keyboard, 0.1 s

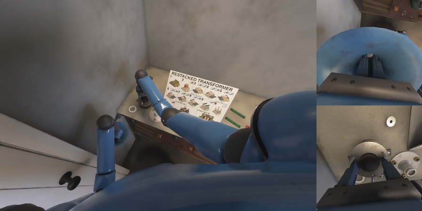R -100 727 535, 0 100 0, 92 0 -38, 67. L -248 745 240, 0 100 0, 92 0 -40, 13. Base. Head -17 57. Camera 798, 0 84 54, 100 0 0

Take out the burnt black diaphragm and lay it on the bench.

R> f1 x2 L> z5
